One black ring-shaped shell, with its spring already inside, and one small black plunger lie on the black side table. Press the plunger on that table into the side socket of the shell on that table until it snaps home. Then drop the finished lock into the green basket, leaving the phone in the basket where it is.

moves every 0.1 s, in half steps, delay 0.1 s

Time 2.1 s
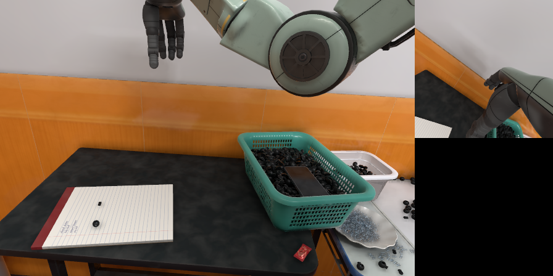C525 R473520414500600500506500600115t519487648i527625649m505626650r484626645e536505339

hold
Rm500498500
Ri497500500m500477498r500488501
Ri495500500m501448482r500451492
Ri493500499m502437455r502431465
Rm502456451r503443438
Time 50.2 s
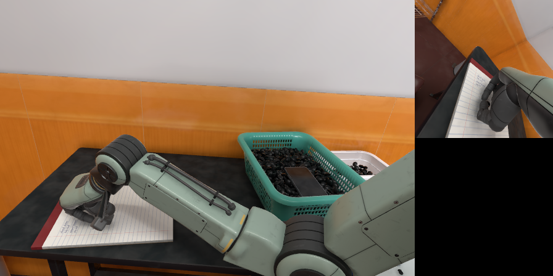C525 R439610371507594533403500523000t522544629i525564631m508553582r487550572e542575318

Rt500504498
hold
R500498500i500497498
Rm500500499r500500499
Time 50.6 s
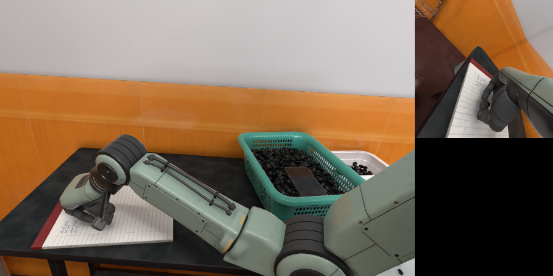C525 R439610371507594533403500523000t522544629i525564631m508553582r487550572e542575318

Rt501504498
R500500503
hold
Rm500500499
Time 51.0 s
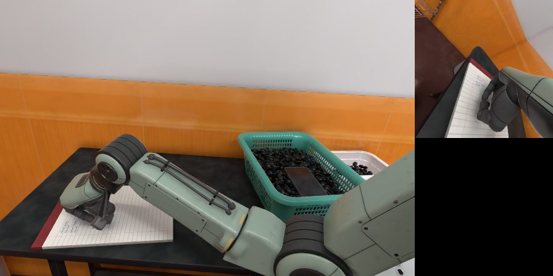C525 R439610371507594533403500523000t522544629i525564631m508553581r487550572e542575319

Rr500500499
hold
hold
Ri501496498m500500499
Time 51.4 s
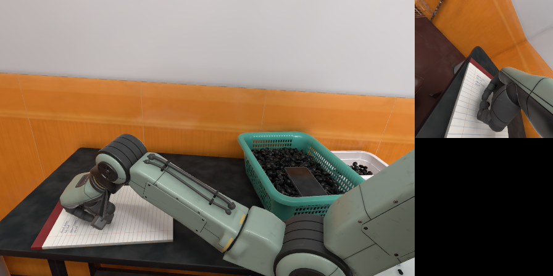C525 R439610371507594533403500523000t522544629i525564631m508553580r487550571e542575319

hold
Rt501505498r500501499
hold
Rm500500499
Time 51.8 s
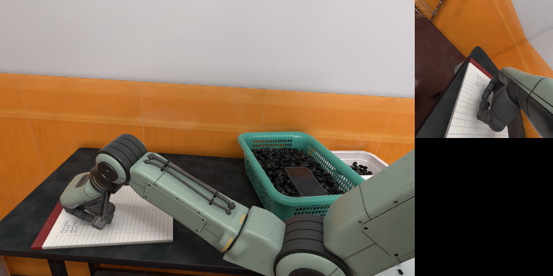C525 R439610371507594533403500523000t522544629i525564631m508553579r487551570e542575319

hold
R500500503
hold
hold
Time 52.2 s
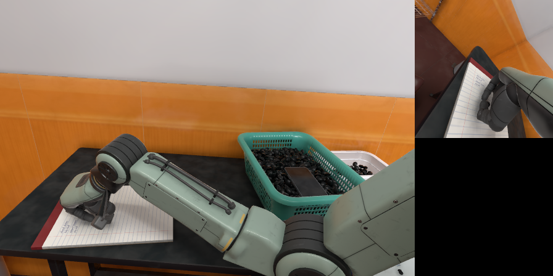C525 R439610372507594533403500523000t522544629i525564631m508553578r487551570e542575319

hold
hold
hold
hold
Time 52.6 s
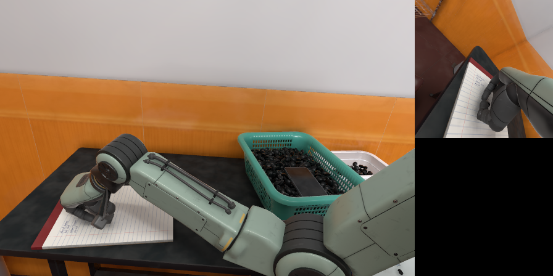C525 R439610372507594533403500523000t522544629i525564631m508553578r487551570e542575319

hold
hold
R503500500503496515500
R504500498504494528500
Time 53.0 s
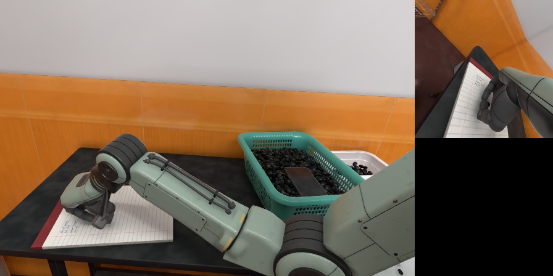C525 R438610372503594534403495522000t522544629i525564631m508553578r487551570e544577318

R506500499501496521500
hold
hold
hold
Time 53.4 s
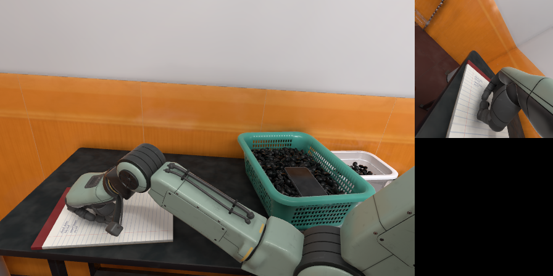C525 R438610372493594534403486520000t522544629i525564631m508553578r487551570e549579317

hold
hold
hold
hold
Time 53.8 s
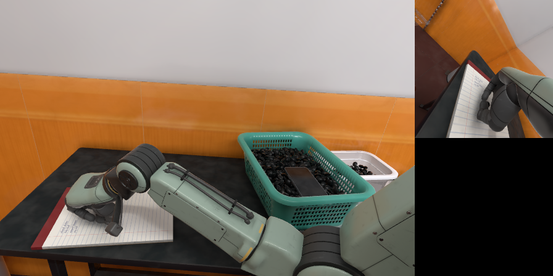C525 R438610372493594534403486520000t522544629i525564631m508553578r487551570e549579317

hold
hold
hold
hold
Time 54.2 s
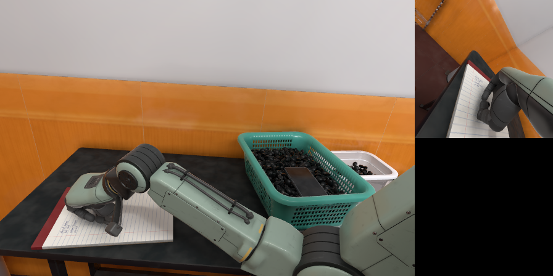C525 R438610372493594534403486520000t522544629i525564631m508553578r487551570e549579317

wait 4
R500498503
hold
hold
hold
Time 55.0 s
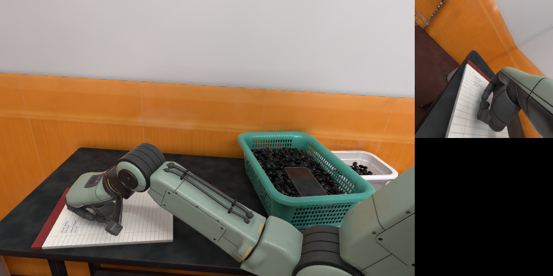C525 R438610372493594534403486520000t522544629i525564631m508553578r487551570e549579317

hold
hold
hold
hold
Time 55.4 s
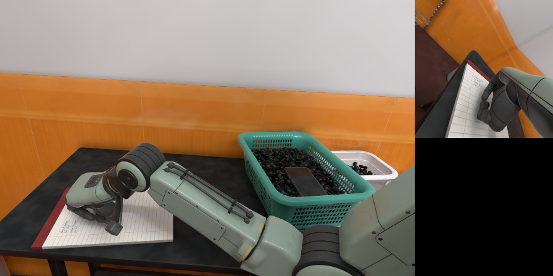C525 R438610372493594534403486520000t522544629i525564631m508553578r487551570e549579317

hold
hold
R499502502496498495500
R499502502493494490500
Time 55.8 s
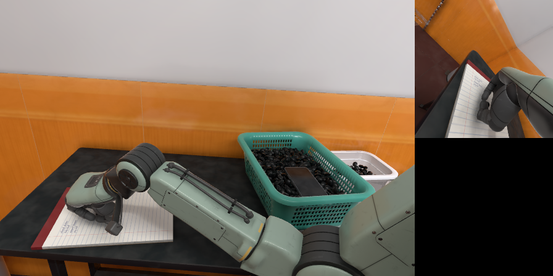C525 R438610372494594534403486520000t522544629i525564631m508553578r487551570e548579318

R499500502491492488500
R499500502491494488500
R500500503491494488500
R500500503493492490500
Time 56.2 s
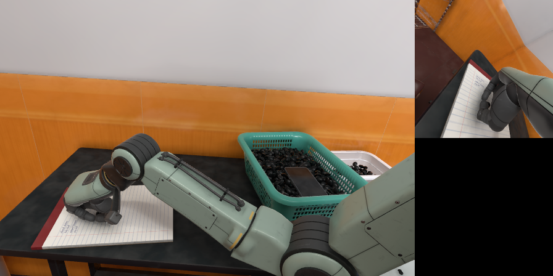C525 R438611372501596528401496516000t522544629i525564631m508553578r487551570e544576321

R499500502495496494500
hold
hold
hold
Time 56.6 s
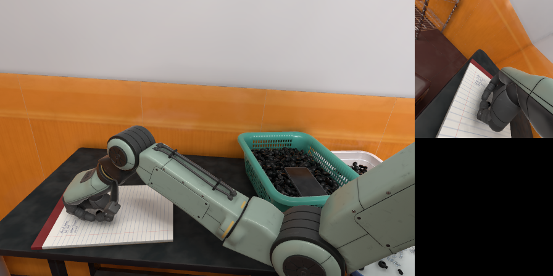C525 R438611372504597525401501513000t522544629i525564631m508553578r487551570e542574322

hold
hold
hold
hold
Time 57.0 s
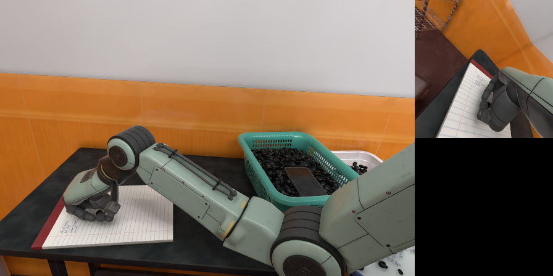C525 R438611372504597525401501513000t522544629i525564631m508553578r487551570e542574322

R502500501500498500500
R502500501500494500500
R502498501500492500500
R500498503500492500500
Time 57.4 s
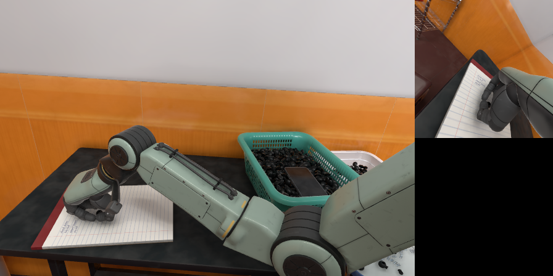C525 R439611372503597525401501511000t522544629i525564631m508553578r487551570e542574323

hold
hold
hold
hold
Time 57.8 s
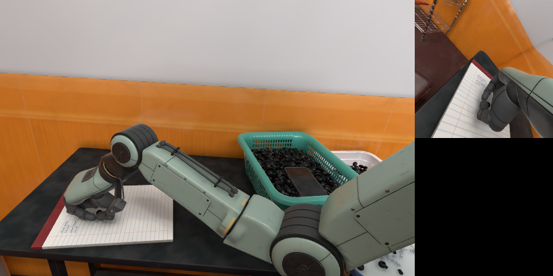C525 R438610373502597525400501507000t522544629i525564631m508553578r487551570e542574323

hold
hold
Rt500502499i500498499
Rt501500500i500499500
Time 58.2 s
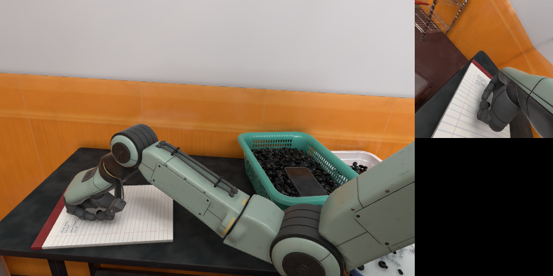C525 R438610373503597525400501508000t522544629i525564631m508553578r487551570e542574323

Rt500499500i500501500
hold
Rt500498500i500502500
Rt500496500i499506500m500499505r500498504
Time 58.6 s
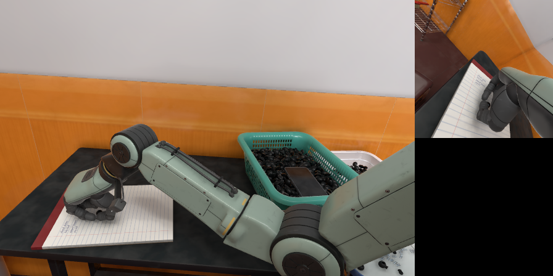C525 R439610373503597525400501508000t522543629i525566631m508553578r487551570e542574323

Rt500493499i499509499m500500507r500499506
Ri499508499m500500507r500499507
Rt500498500m499500506r500499505
Rr500499504
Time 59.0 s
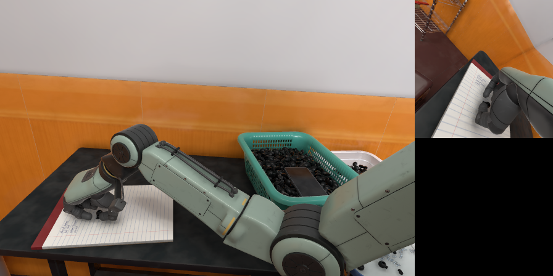C525 R439610373503597525400501508008t522537629i524575630m508552587r487549577e542574323

Rt500501500m500500503
hold
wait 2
R500494500t500496500i499504500
R502488501500504500500t500493501i499506500
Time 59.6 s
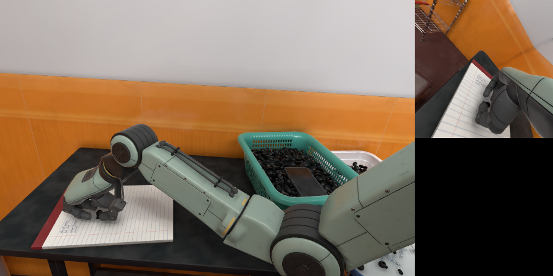C525 R439610373503597525400501508008t522537629i524576630m508552589r487549580e542574323

R502484501496520505500t500494500
R502484501495538509500
R502486501493550512500
R502486501492556514500
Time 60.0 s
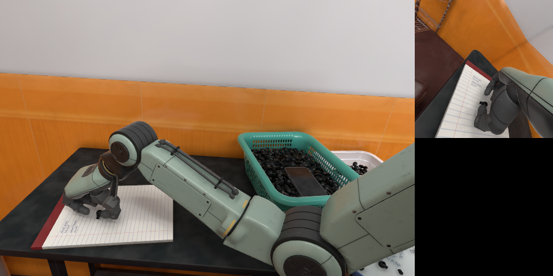C525 R439607373503598522404497528017t522531629i523581630m508552590r487549580e543575321

R505486504492558514500
R506488505490560513500
R509488505491558511500
R511490506493558512500
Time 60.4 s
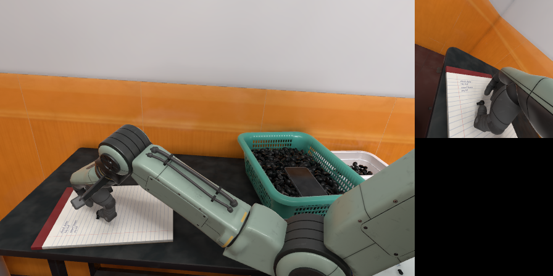C525 R440605373500599514423491563017t522531629i523581630m508552590r487549580e542575319

R511494506492558514500
R514498505490558513500
R514502505491558511500
R512506507491558511500
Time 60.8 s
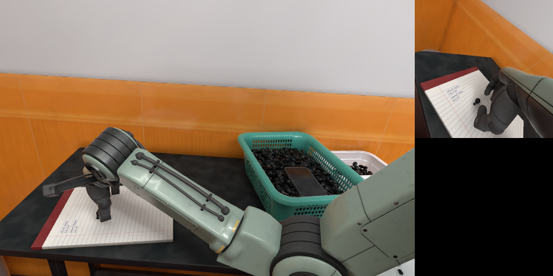C525 R442603374494600507465491593017t522531629i523581630m508552590r487549580e538574316

R511506506494546508500
R508502503496532505500
R504502501498518503500
hold
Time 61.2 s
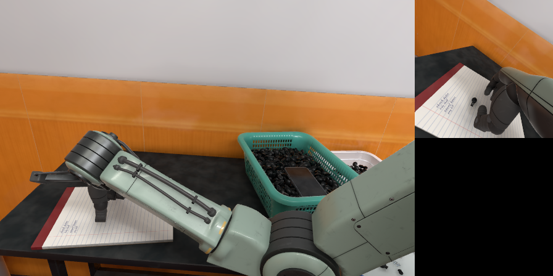C525 R444604375489599506496494600017t522531629i523581630m508552590r487549580e535572316

R501500498
hold
R500500500
hold
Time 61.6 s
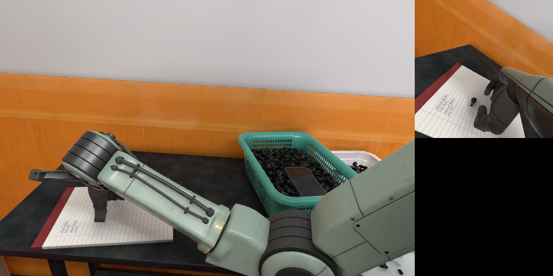C525 R444604375489599506497494600017t522531629i523581630m508552590r487549580e535572316

hold
hold
hold
hold
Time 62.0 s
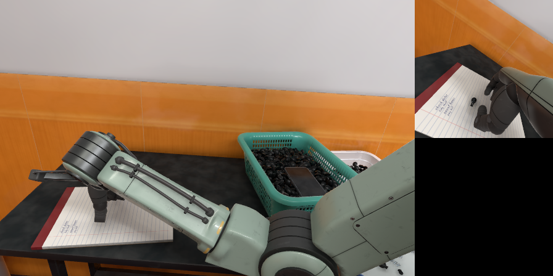C525 R444604375489599506497494600017t522531629i523581630m508552590r487549580e535572316

hold
hold
hold
hold
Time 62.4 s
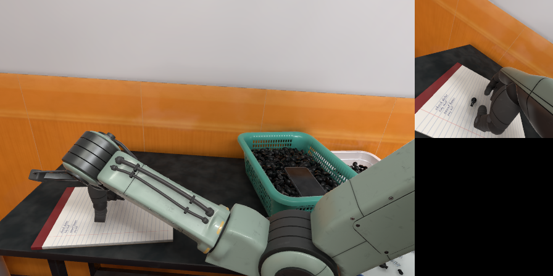C525 R444604375489599506497494600017t522531629i523581630m508552590r487549580e535572316

R488508499
R478516499
R478524499
R483528499
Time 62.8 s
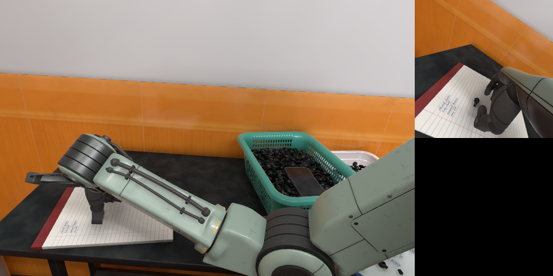C525 R441607375489599506497494600017t522531629i523581630m508552590r487549580e533570317

R493522500
R498512499
R500506500
R500502500
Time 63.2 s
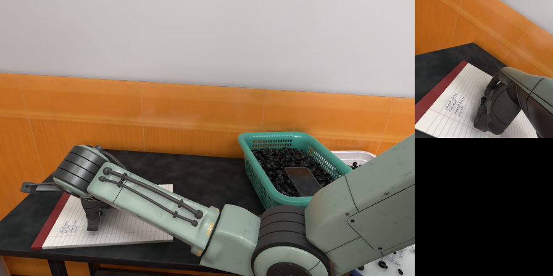C525 R440611375490599506497494600017t522531629i523581630m508552590r487549580e532570316

hold
hold
hold
hold
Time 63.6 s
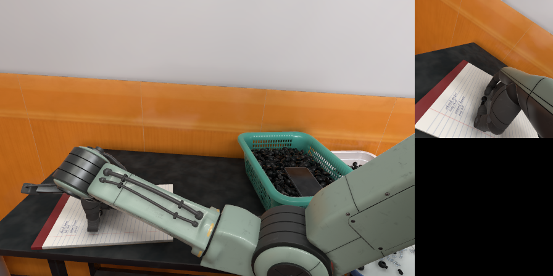C525 R440611375489599506497494600017t522531629i523581630m508552590r487549580e532570316

hold
hold
Rt501500500
hold
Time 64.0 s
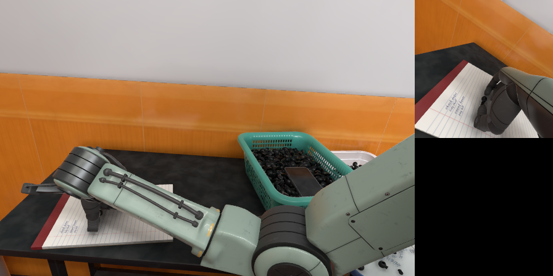C525 R440611375489599506497494600017t522531629i523581630m508552590r487549580e532570316

hold
R500494500t500503500i501497500
R500486500500498500500t500505500i501495500
R500482500501490498500
R500484500502480497500i500497500
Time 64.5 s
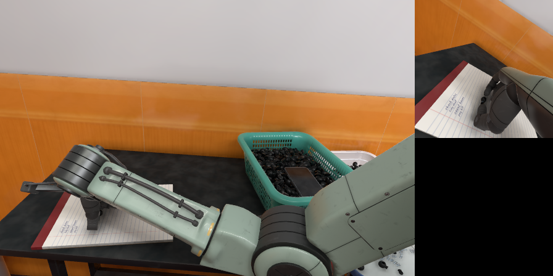C525 R440609375489599506495494600012t523534629i524578630m508552590r487549580e533570317

R500486500505460494500i500498500
R500486500506444492500t500501500
R500484500508438493500t500499500i500498500
R500484500508436493500t500502499i501496499m500500497r500500497
